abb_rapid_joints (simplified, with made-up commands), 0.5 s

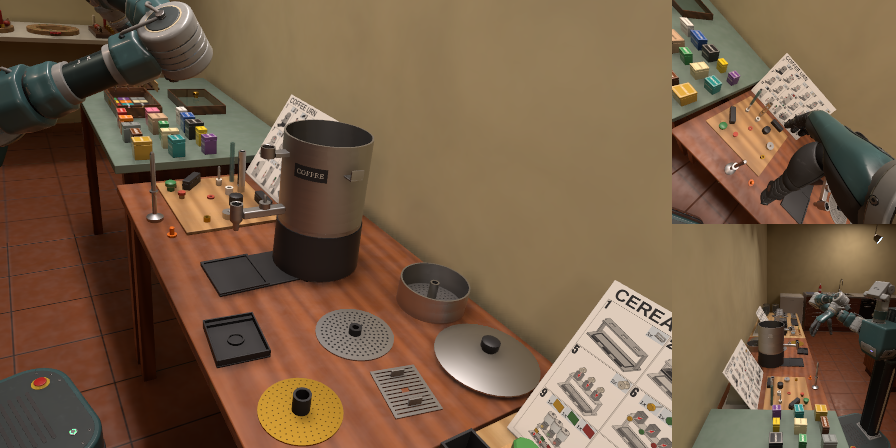R joints 121 38 -81 124 89 -97 86, 417 -30 378, 0 0 -100, 100 0 0, 96, tips 15 -12 123, 21 106 124, 4 106 125, -13 107 122, -28 104 102. Torso joints 609. Base. Camera -174 -1162 656, 68 58 -45, 69 -72 12
MoveAbsJ [120.6,38.2,-80.6,124.2,88.9,-97.3,85.6], v10, fine, tool0;
g_MoveTo 96.0;
Set_thumb [14.9,-12.0,123.1];
Set_index [21.1,105.6,124.2];
Set_middle [3.9,106.3,125.3];
Set_ring [-12.6,106.7,121.6];
Set_little [-28.1,104.3,102.2];
Set_torso [609.4];
Set_base [0.0,0.0,0.0];

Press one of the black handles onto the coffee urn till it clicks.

Set_base [8.2,42.6,-0.5];
